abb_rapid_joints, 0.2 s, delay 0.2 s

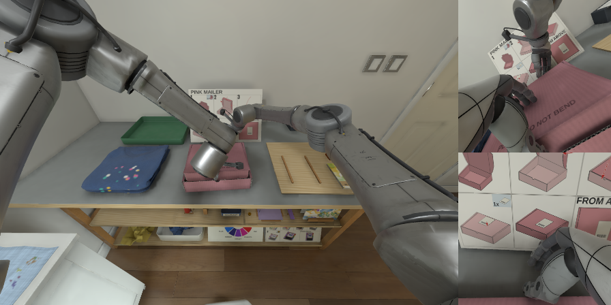R joints 87 31 -97 44 -72 42 -120, 828 -30 50, -9 53 -84, 90 -31 -29, 28, tips 15 27 135, 25 72 136, 7 71 136, -11 72 131. L joints 121 28 -118 112 -127 61 -52, 594 8 95, 24 0 -97, -97 -2 -24, 86, tips 10 0 134, 25 -100 135, 6 -104 135, -11 -97 132. Torso joints 648. Base. Head -5 39. Camera 141 -8 538, 77 -6 -63, -8 -100 0
T_ROB_R: MoveAbsJ [87.0,30.8,-96.9,44.3,-72.0,42.2,-120.0], vmax, fine, tool0;
T_ROB_R: g_MoveTo 28.2;
T_ROB_R: Set_thumb [14.6,26.9,134.7];
T_ROB_R: Set_index [25.3,71.7,135.6];
T_ROB_R: Set_middle [6.8,70.9,135.7];
T_ROB_R: Set_ring [-11.1,72.0,131.3];
T_ROB_L: MoveAbsJ [121.1,28.4,-118.1,111.8,-127.2,61.1,-52.4], vmax, fine, tool0;
T_ROB_L: g_MoveTo 86.3;
T_ROB_L: Set_thumb [10.3,0.3,133.9];
T_ROB_L: Set_index [24.8,-100.1,135.2];
T_ROB_L: Set_middle [6.3,-104.2,134.5];
T_ROB_L: Set_ring [-11.0,-97.5,131.6];
Set_torso [648.3];
Set_base [0.0,0.0,0.0];
Set_head [-4.6,39.1];

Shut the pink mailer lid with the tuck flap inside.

T_ROB_R: MoveAbsJ [87.0,30.8,-97.3,44.9,-72.6,41.4,-119.2], vmax, fine, tool0;
T_ROB_R: g_MoveTo 31.3;
T_ROB_R: Set_thumb [13.6,23.4,135.3];
T_ROB_R: Set_index [25.1,72.2,135.3];
T_ROB_R: Set_middle [6.8,70.7,135.4];
T_ROB_L: MoveAbsJ [121.0,28.6,-118.0,111.2,-125.2,59.8,-54.1], vmax, fine, tool0;
T_ROB_L: g_MoveTo 74.4;
T_ROB_L: Set_thumb [10.3,-6.9,134.9];
T_ROB_L: Set_index [24.8,-96.8,136.3];
T_ROB_L: Set_middle [6.3,-98.8,135.5];
T_ROB_L: Set_ring [-11.0,-97.0,131.6];
Set_base [0.0,-0.1,0.0];
